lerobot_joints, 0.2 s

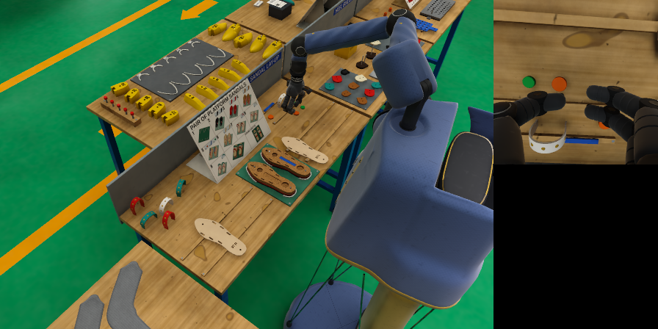R joints 94 78 -114 100 -69 -3 31, 603 -659 58, 0 1 -100, 17 99 1, 27, tips 0 -26 158, 15 24 160, -15 24 160. Torso joints 772. Base. Camera 52 930 1484, 30 -59 -74, -89 -46 0
{"j1.pos": 93.7, "j2.pos": 78.2, "j3.pos": -114.1, "j4.pos": 100.3, "j5.pos": -69.4, "j6.pos": -2.9, "j7.pos": 31.3, "grip.pos": 18, "thumb_x.pos": 0.0, "thumb_y.pos": -25.5, "thumb_z.pos": 158.2, "index_x.pos": 15.2, "index_y.pos": 23.9, "index_z.pos": 160.4, "middle_x.pos": -15.2, "middle_y.pos": 23.9, "middle_z.pos": 160.1, "t1.pos": 771.7, "forward.pos": 0.0, "left.pos": 0.0, "turn_left.pos": 0.0}

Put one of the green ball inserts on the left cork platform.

{"j1.pos": 92.8, "j2.pos": 77.8, "j3.pos": -113.2, "j4.pos": 93.6, "j5.pos": -69.3, "j6.pos": -1.2, "j7.pos": 25.5, "grip.pos": 18, "thumb_x.pos": 0.0, "thumb_y.pos": -25.7, "thumb_z.pos": 158.3, "index_x.pos": 15.2, "index_y.pos": 24.0, "index_z.pos": 160.3, "middle_x.pos": -15.2, "middle_y.pos": 24.0, "middle_z.pos": 160.0, "t1.pos": 771.7, "forward.pos": 0.0, "left.pos": 0.0, "turn_left.pos": 0.0}
